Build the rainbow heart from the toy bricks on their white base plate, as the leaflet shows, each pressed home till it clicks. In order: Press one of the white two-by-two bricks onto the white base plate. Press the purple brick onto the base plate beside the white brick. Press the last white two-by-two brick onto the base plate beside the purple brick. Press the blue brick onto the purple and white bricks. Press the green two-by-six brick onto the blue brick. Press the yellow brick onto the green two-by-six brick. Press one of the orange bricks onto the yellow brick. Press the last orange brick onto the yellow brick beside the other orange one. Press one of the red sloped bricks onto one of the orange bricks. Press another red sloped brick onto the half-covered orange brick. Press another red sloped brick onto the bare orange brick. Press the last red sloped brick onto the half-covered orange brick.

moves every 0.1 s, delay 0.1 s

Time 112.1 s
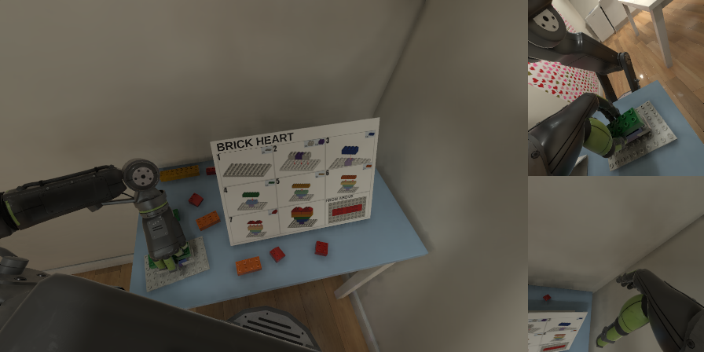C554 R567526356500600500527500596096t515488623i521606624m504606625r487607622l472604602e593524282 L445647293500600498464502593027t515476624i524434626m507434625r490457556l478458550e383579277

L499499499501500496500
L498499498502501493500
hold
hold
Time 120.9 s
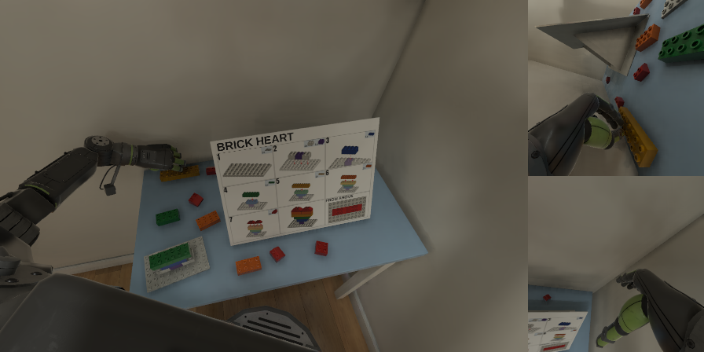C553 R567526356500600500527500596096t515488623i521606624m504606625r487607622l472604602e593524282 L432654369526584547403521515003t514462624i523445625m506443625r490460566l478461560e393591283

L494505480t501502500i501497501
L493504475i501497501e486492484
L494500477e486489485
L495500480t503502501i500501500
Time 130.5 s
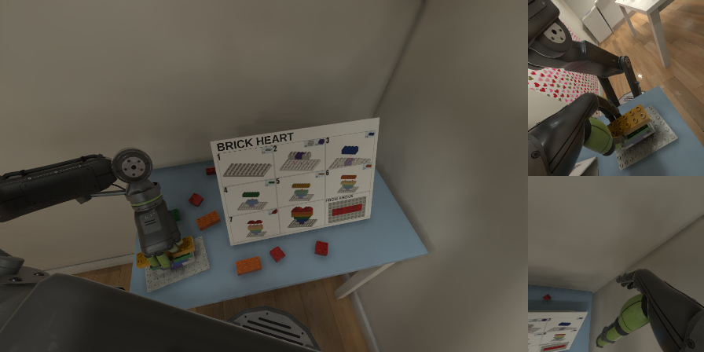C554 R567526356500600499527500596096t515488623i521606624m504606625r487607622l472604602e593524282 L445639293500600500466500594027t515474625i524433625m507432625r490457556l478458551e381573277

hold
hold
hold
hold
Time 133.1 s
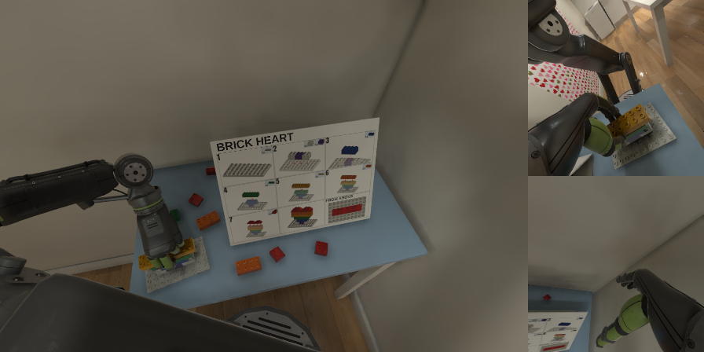C554 R567526356500600500527500596096t515488623i521606624m504606625r487607622l472604602e593524282 L444642293500600501463499593027t515474624i524433625m506432625r490457556l478458551e381574277

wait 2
L501506498504500502500t503476493i499512497m500510497r500500501l501500501
L501511497507500504500t505463484i498519493m499516493
L501513496508500504500t506458480i497522492m499519492
L501514496507500503500t505458480i497522492
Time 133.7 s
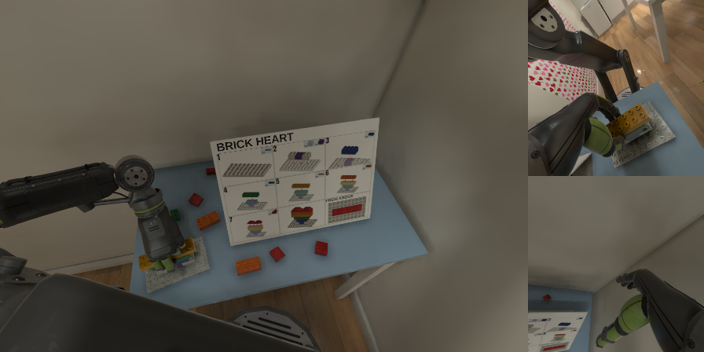C553 R566526356500600500527500596096t515488623i521606624m504606625r487607622l472604602e593524282 L444644293497600508463492593025t515474624i524434625m506434624r490457557l478458551e380574276

L500513499498500499500r500500499
L498511503488500495500e506511506
L498510505483500493500
L498508505485500494500
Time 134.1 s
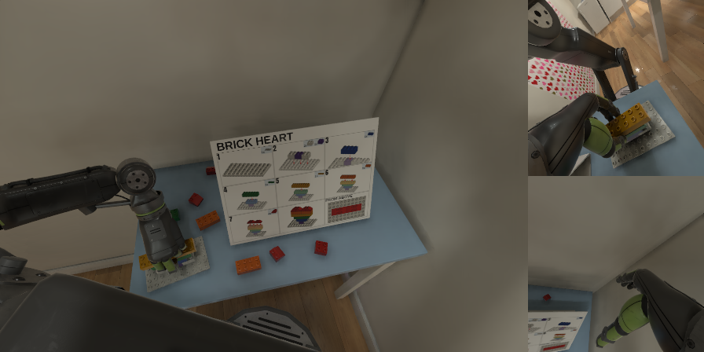C553 R567526356500600500527500596096t515488623i521606624m504606625r487607622l472604602e592524282 L444645294500600500464500593025t515474624i524435625m505434623r490457556l479458551e382576278

L499508501497499499500
L501508496510499504500
L501508494515500507500
L501507494513500506500
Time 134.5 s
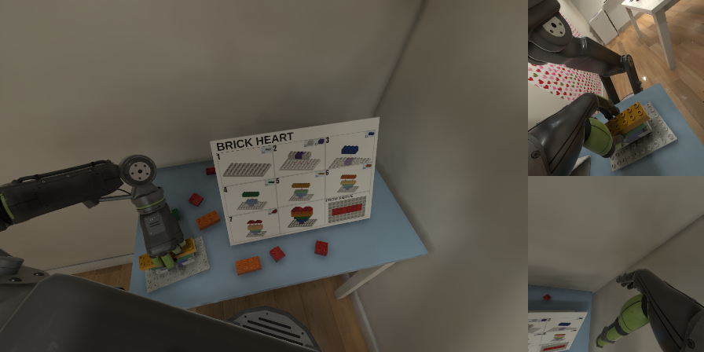C553 R566526356500600500527500596096t515488623i521606624m504606625r487607622l472604602e593524282 L444645294499600501463499593025t515473623i525434625m505433624r490457556l479458551e381575277

L500506497504500501500
L499506500493500497500
L499506502488500496500
L499505502489500496500
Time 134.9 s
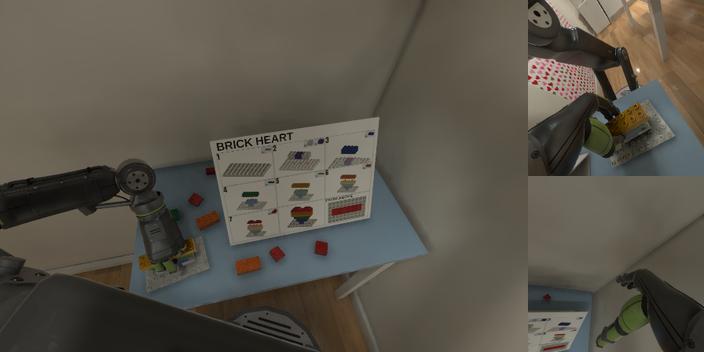C553 R566525356500600500527500596096t515488623i521606624m504606625r487607622l472604602e593524282 L444645294499600501463498593025t515474624i525434625m505434624r490457556l479458551e381576278

L500505500497500499500
L501505498505500502500
L500502497506500502500
L500498498
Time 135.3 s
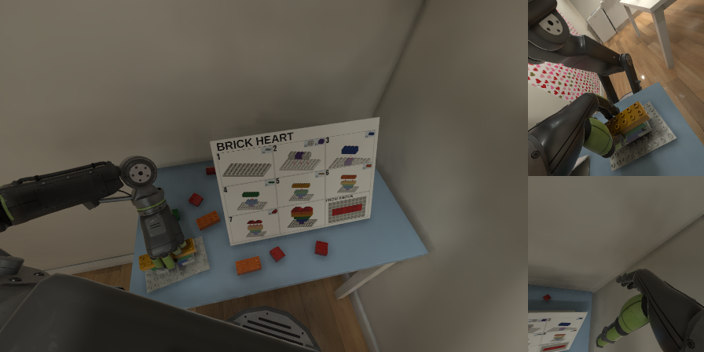C553 R567525356500600500527500596096t515488623i521606624m504606625r487607622l472604602e593524282 L444645294500600500463500593025t515473623i525434625m505433624r490457556l479458551e381575277

hold
hold
hold
hold
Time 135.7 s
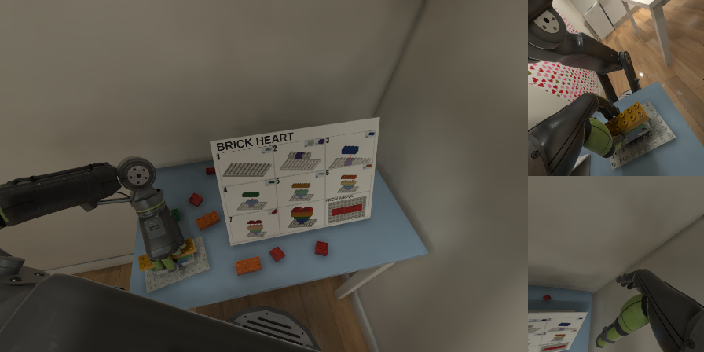C554 R566525356500600500527500596096t515488623i521606624m504606625r487607622l472604602e593524281 L444645293500600500463500593025t515473623i525433625m505433624r490457556l479458551e381575277

hold
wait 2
L500498499t502478493i498512496m500510496
Lt500501500i500501500m500501500
L501498499t500502500i500498500m500498500
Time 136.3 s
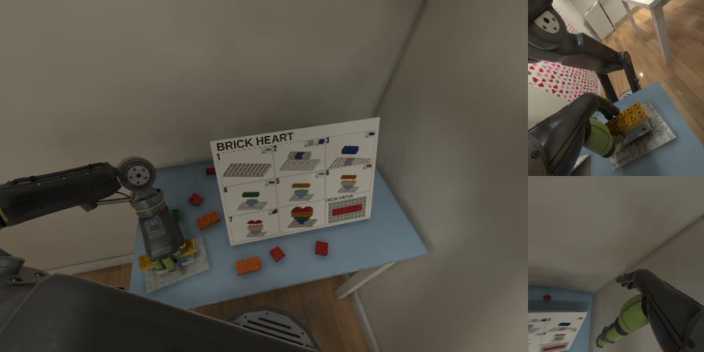C554 R567525356500600500527500596096t515488623i521606624m504606625r487607622l472604602e593524281 L444645293500600500463499593026t515474624i525433625m505433624r490457556l479458551e381575277

Lt500503500i500496500m500496500
Lt500507500i500492500m500491500r500501502l500501502
L500497498i499493500m501492500r500500504l500501504
L498487498t500504501i499496500m501497501r500501504l500501503
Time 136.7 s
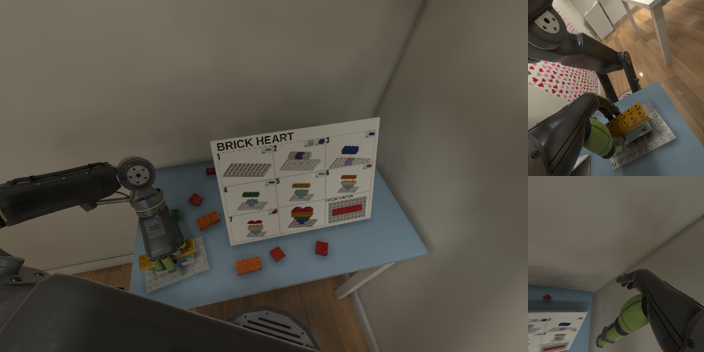C554 R567525356500600500527500596096t515488623i521606624m504606625r487607622l472604602e593524282 L444645293500600501463499593038t515480624i525427625m505426625r490458557l478459552e381574277

L495478498t500500501r500503504l501502503
L488481497t500498500i500501500r500502504l501502503
L484489495499500499500i500501500r500501505
L489495496l500500502
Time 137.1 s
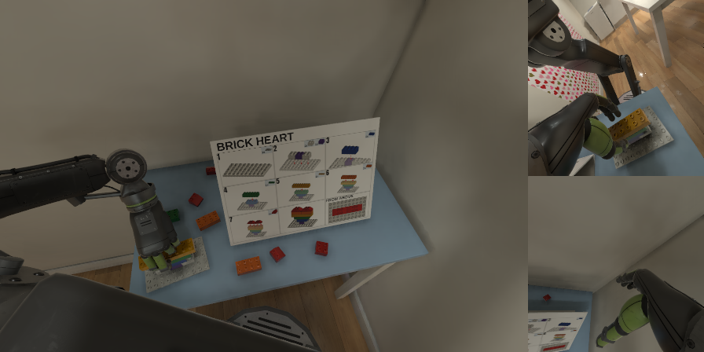C554 R567525356500600500527500596096t515488623i521606624m504606625r487607622l472604602e593524282 L440638292500600501463499593041t515481624i524425625m506425625r490460563l479461557e378566275

L496498498500500500500
Ll500500501
Ll500500501
Lt500495500i500506500m500506500l500500501
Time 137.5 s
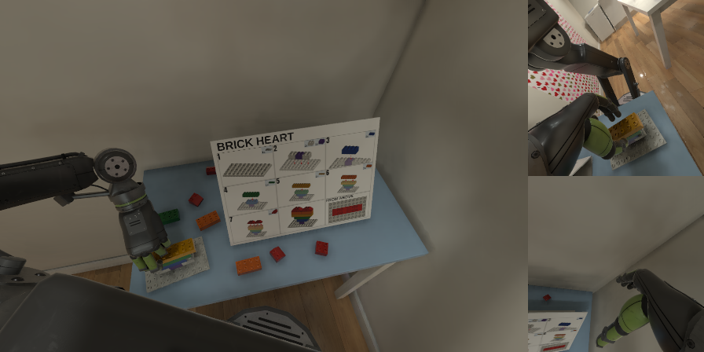C554 R567525356500600500527500596096t515488623i521606624m504606625r487607622l472604602e593524282 L438637292500600500463500593040t515481624i524426625m506425625r490460566l479461559e377564274

Lt500489500i500512500m500512500
Lt500489500i500512500m500512500
Lt500490500i500512500m500512500
L501499499t500491500i500506500m500506500
